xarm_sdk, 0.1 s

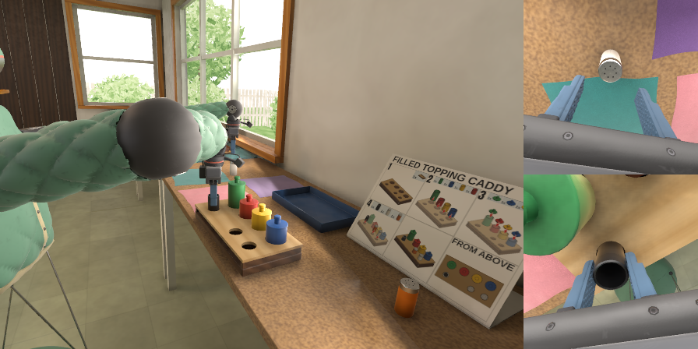R 655 144 864, 0 0 -100, 0 -100 0, 37. L 738 699 909, 0 0 -100, 0 -100 0, 65. Base. Camera 676 -787 1235, 14 95 -29, 99 -13 5
right.set_servo_cartesian([654.8, 144.4, 864.2, 180.0, 0.1, 0.1])
right.set_gripper_position(287)
left.set_servo_cartesian([737.9, 698.7, 908.8, 179.9, 0.0, -0.1])
left.set_gripper_position(498)
base.move(0.0, 0.0, 0.0)

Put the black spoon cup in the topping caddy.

right.set_servo_cartesian([654.6, 143.6, 855.9, 180.0, 0.1, 0.1])
right.set_gripper_position(211)
left.set_servo_cartesian([737.9, 698.5, 908.9, 179.9, 0.0, -0.1])
